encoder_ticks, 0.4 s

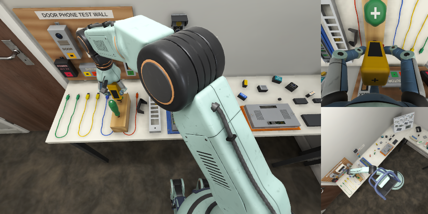R joints -42 39 68 -7 66 -17, 447 408 167, 0 1 -100, 48 88 1, 40, tips 0 -28 145, 25 16 146, -22 12 145. Torso joints 249. Base. Camera 42 209 682, 52 -1 -85, -1 -100 0
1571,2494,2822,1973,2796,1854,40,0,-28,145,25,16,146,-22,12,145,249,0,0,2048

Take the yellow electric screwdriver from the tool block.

1571,2490,2821,1973,2800,1854,25,0,-1,131,-8,-9,122,10,-4,124,249,0,0,2048
